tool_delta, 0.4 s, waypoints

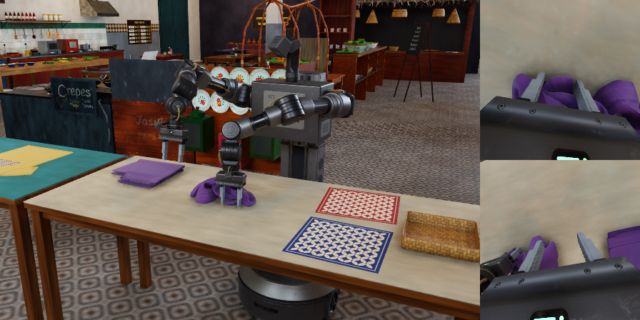R -270 507 1687, -8 99 -15, -89 0 46, 65. L -36 673 1636, -1 100 -4, -94 0 33, 58. Base. Camera 689, 0 29 96, 100 0 0

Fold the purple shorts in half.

R500500500500500500500 L500500502500500500489 B500500500
